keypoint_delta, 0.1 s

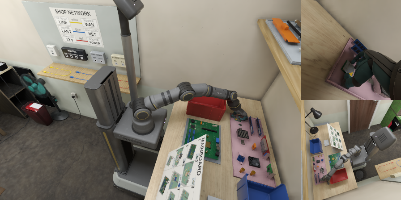R 569 833 656, 0 100 0, 88 0 -47, 20, tips 14 16 91, 14 61 91, 5 37 62. Base. Camera 839, -2 69 72, 100 3 0

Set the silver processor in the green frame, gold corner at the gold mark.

R499500501514499493487499507t500508498i501490497m500500496
